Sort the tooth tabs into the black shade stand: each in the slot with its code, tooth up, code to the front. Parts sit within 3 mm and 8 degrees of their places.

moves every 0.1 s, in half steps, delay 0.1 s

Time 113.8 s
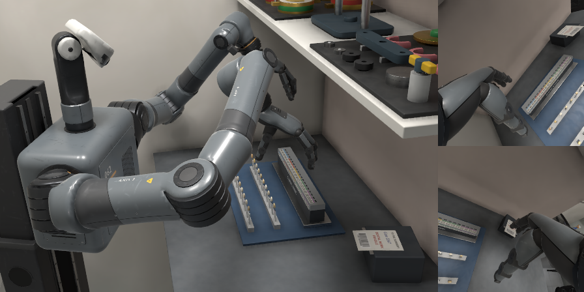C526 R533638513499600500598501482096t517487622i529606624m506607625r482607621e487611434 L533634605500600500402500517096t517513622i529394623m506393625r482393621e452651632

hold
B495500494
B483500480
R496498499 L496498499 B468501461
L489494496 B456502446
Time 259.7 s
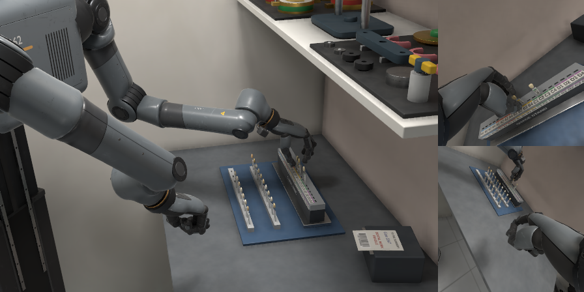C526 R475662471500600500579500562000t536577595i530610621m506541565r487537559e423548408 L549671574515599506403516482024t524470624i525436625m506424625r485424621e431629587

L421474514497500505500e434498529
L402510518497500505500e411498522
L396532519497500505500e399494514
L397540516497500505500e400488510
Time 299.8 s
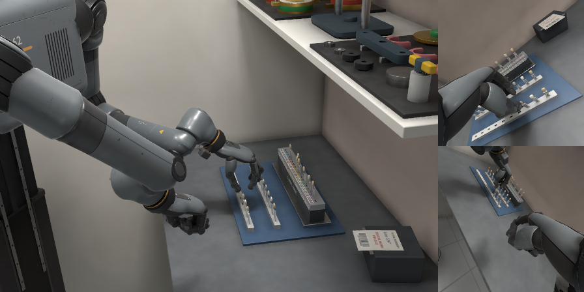C526 R475662471500600500579500562000t536577595i530610621m506541565r487537559e423548408 L509677550507600502402507480024t523470624i525436624m506424625r485424621e402630586

hold
L500502500
L500510500
L500524500
L500536500
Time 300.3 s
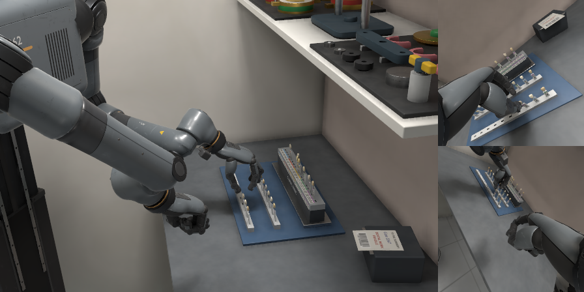C526 R475662471500600500579500562000t536577595i530610621m506541565r487537559e423548408 L509678550507600502402507480024t523470624i525436624m506424625r485424621e402630585

L500542502
L500538500
L498530500
L498516500
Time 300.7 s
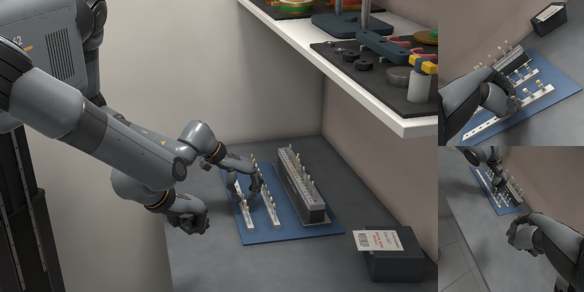C526 R475662471500600500579500562000t536577595i530610621m506541565r487537559e423548408 L509686550507600502402507480024t523470624i525436624m506424625r485424621e402630584

hold
hold
Lt500493500i499506500
Lt501486499i499507500
Lt501488498i499508499
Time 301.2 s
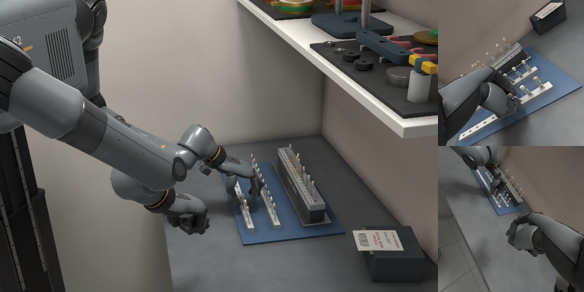C526 R475662471500600500579500562000t536577595i530610621m506541565r487537559e423548408 L509688550507600502402507480022t523469624i525437624m506424625r485424621e402630584

Li499509498
Lt500496499i499509497
Lt500494498i499512495
Lt500490496i499513494
